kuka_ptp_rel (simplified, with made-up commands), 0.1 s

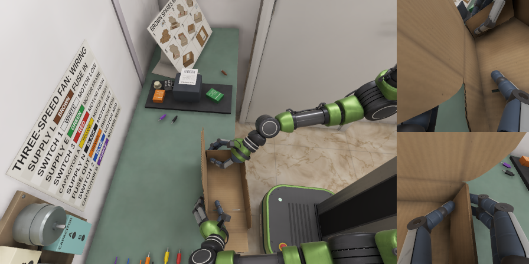R joints -12 -7 88 46 -40 41, 578 -90 898, 85 -2 -52, 12 -96 25, 18, tips 0 -22 144, 12 15 145, -12 11 145. L joints 9 22 51 43 -98 -50, 593 99 913, 36 -87 -34, -78 -8 -62, 49, tips 0 61 145, 12 -7 145, -12 -3 143. Torso joints 756. Base. Camera 559 306 1706, 9 -52 -85, -99 -12 -4

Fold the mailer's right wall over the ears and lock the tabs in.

R: PTP_REL {A1 0.04, A2 -0.06, A3 0.20, A4 -0.27, A5 -0.13, A6 0.13}
R: GRIP(0.0)
R: SET_thumb({thumb_x 0.0, thumb_y 2.6, thumb_z -1.3})
R: SET_index({index_x 0.0, index_y -2.5, index_z -1.1})
R: SET_middle({middle_x 0.0, middle_y -2.2, middle_z -1.0})
L: PTP_REL {A1 0.00, A2 -0.03, A3 0.06, A4 0.00, A5 -0.02, A6 0.01}
L: GRIP(73.0)
